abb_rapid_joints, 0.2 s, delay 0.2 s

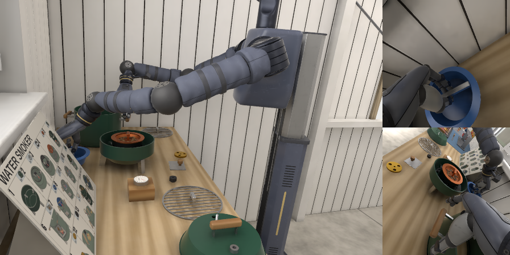R joints 57 23 -42 58 84 -92 -79, 601 -155 897, 0 1 -100, -19 98 1, 96, tips 15 -12 123, 24 106 124, 6 106 125, -10 40 66, -21 39 60. L joints 64 21 -78 55 34 -61 70, 720 203 821, 0 0 -100, -92 -40 0, 7, tips 15 -33 124, 24 -54 126, 7 -56 125, -9 -40 59, -21 -39 53. Torso joints 717. Base. Camera 255 1116 1251, 3 -95 -30, -99 -6 8
T_ROB_R: MoveAbsJ [57.0,23.0,-42.3,58.2,83.7,-91.5,-78.7], vmax, fine, tool0;
T_ROB_R: g_MoveTo 96.0;
T_ROB_R: Set_thumb [14.8,-12.3,122.8];
T_ROB_R: Set_index [23.6,106.0,124.2];
T_ROB_R: Set_middle [6.2,105.8,125.5];
T_ROB_R: Set_ring [-10.1,39.7,66.1];
T_ROB_R: Set_little [-21.2,39.2,59.6];
T_ROB_L: MoveAbsJ [64.3,21.3,-77.5,55.2,33.8,-61.4,69.5], vmax, fine, tool0;
T_ROB_L: g_MoveTo 6.8;
T_ROB_L: Set_thumb [14.6,-33.4,124.1];
T_ROB_L: Set_index [24.0,-54.4,125.8];
T_ROB_L: Set_middle [6.6,-56.0,125.2];
T_ROB_L: Set_ring [-9.4,-39.9,58.8];
T_ROB_L: Set_little [-21.0,-39.5,53.0];
Set_torso [717.2];
Set_base [0.0,0.0,0.0];

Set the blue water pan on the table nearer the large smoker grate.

T_ROB_R: MoveAbsJ [56.9,23.1,-42.3,58.3,83.6,-91.4,-78.6], vmax, fine, tool0;
T_ROB_R: Set_thumb [14.9,-12.1,122.6];
T_ROB_R: Set_index [23.5,106.1,124.4];
T_ROB_R: Set_middle [6.1,106.0,125.5];
T_ROB_R: Set_ring [-10.1,39.7,66.2];
T_ROB_R: Set_little [-20.8,39.2,59.6];
T_ROB_L: MoveAbsJ [66.0,34.7,-75.1,81.7,35.5,-75.6,73.7], vmax, fine, tool0;
T_ROB_L: g_MoveTo 0.0;
T_ROB_L: Set_thumb [16.9,-53.4,117.0];
T_ROB_L: Set_index [21.5,-43.9,121.7];
T_ROB_L: Set_middle [5.7,-47.0,120.9];
T_ROB_L: Set_ring [-10.4,-41.4,56.8];
T_ROB_L: Set_little [-20.9,-40.2,52.0];
Set_base [0.1,0.0,0.0];
